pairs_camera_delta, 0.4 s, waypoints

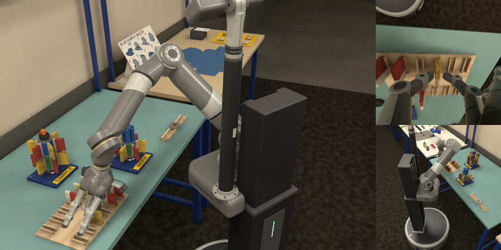R -325 292 1299, -23 85 48, -36 38 -85, 20, tips 0 -23 176, 30 124 157, 0 21 178, -30 121 160. Base. Camera 986, -1 -86 -51

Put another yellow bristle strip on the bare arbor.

position x=+0 y=+4 z=+3 grip=-2 thumb thumb_x=+0 thumb_y=+2 thumb_z=+0 index index_x=+0 index_y=+0 index_z=+0 middle middle_x=+0 middle_y=-2 middle_z=+0 ring ring_x=+0 ring_y=+3 ring_z=-3
